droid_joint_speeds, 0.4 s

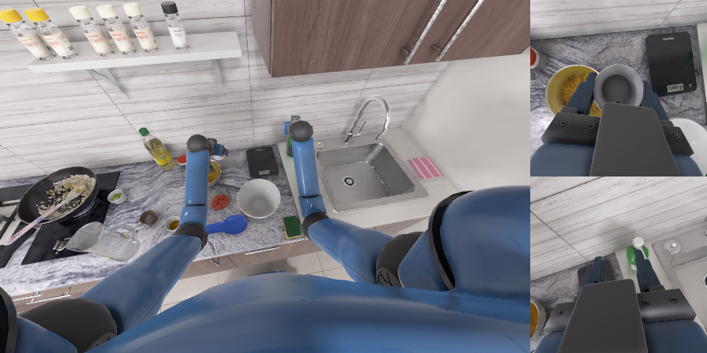R joints -1 23 104 -9 -72 9, 712 -242 303, 82 -14 -56, -17 -99 0, 50. L joints -8 28 85 5 -78 -9, 709 109 193, 56 -16 -81, -29 -96 -1, 69. Torso joints 831. Base. Head -10 56. Camera 100 -12 837, 55 -10 -83, -17 -98 0

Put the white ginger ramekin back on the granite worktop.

[0.00, 0.00, 0.00, 0.00, 0.00, 0.00, 0.46, -0.25, 0.06, -0.55, -0.09, 0.50, 0.17, 0.37, 0.000, 0.000, 0.000, 0.000, 0.00, 0.00]
